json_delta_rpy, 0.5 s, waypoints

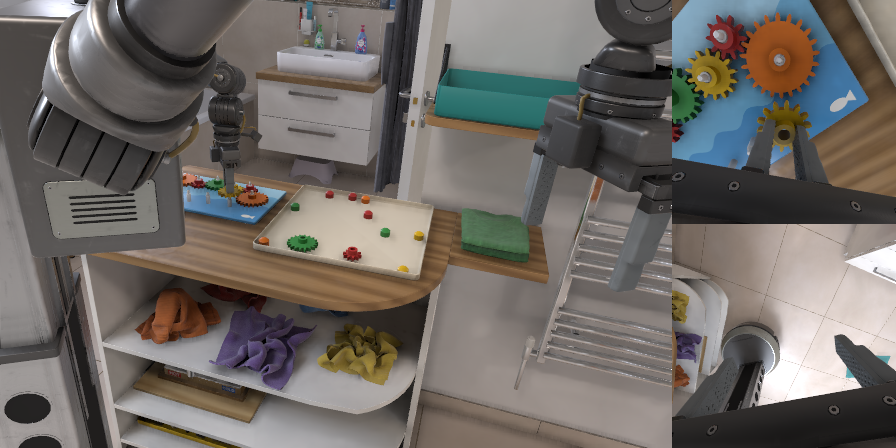R 476 -436 414, 0 0 -100, 0 -100 0, 110. L 248 537 78, 0 0 -100, 9 -100 0, 21. Base. Camera 140 -755 619, 28 85 -45, 96 -28 6

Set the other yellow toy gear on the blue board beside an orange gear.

{"right": {"position": {"x": 0.4, "y": 0.2, "z": -0.1}}, "left": {"position": {"x": -0.5, "y": -0.2, "z": -9.8}, "grip": 0.11}}
